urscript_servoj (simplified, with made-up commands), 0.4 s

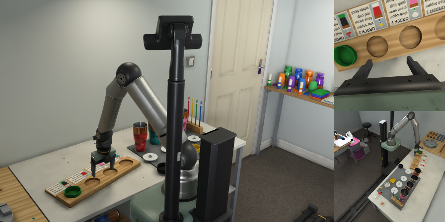R joints -24 34 -10 123 11 14 5, 479 115 96, 16 0 -99, 2 -100 1, 92. Torso joints 587. Base. Camera -763 798 986, 70 -61 -38, -65 -76 2
servoj([-0.4252, 0.5960, -0.1711, 2.1473, 0.1858, 0.2528, 0.0959])
rq_move(41)
set_torso([0.587])
set_base([0.000, 0.000, 0.0000])

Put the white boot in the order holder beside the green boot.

servoj([-0.1603, 0.5590, -0.1262, 2.2312, 0.1749, 0.1792, -0.0290])
